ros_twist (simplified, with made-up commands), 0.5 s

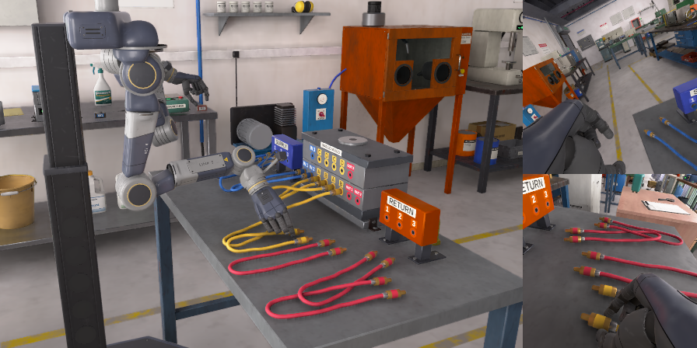R 438 -313 866, 46 -5 -88, -12 -99 0, 7, tips 15 30 124, 15 62 126, 6 44 74, -10 41 66, -21 39 60. L 395 452 1106, 37 -20 -91, -93 -17 -34, 19, tips 15 -23 124, 15 -71 125, 6 -43 74, -10 -40 66, -21 -39 60. Base. Camera -101 -1489 1445, 34 89 -31, 93 -36 0

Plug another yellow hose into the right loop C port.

right_twist: {linear: {x: 0.000, y: 0.000, z: 0.000}, angular: {x: 0.00, y: 0.00, z: 0.00}}
right_gripper: {position: 0.000}
right_thumb: {thumb_x: 0.005, thumb_y: 0.042, thumb_z: -0.016}
right_index: {index_x: 0.008, index_y: -0.042, index_z: -0.019}
right_middle: {middle_x: 0.000, middle_y: 0.000, middle_z: -0.006}
right_ring: {ring_x: 0.000, ring_y: 0.000, ring_z: -0.005}
right_little: {little_x: 0.001, little_y: 0.001, little_z: -0.005}
left_twist: {linear: {x: 0.000, y: 0.000, z: 0.000}, angular: {x: 0.00, y: 0.00, z: 0.00}}
left_gripper: {position: 0.019}
left_thumb: {thumb_x: 0.000, thumb_y: 0.000, thumb_z: 0.000}
left_index: {index_x: 0.000, index_y: 0.000, index_z: 0.000}
left_middle: {middle_x: 0.000, middle_y: 0.000, middle_z: 0.000}
left_ring: {ring_x: 0.000, ring_y: 0.000, ring_z: 0.000}
left_little: {little_x: 0.000, little_y: 0.000, little_z: 0.000}
cmd_vel: {linear: {x: 0.000, y: 0.000}, angular: {z: 0.000}}
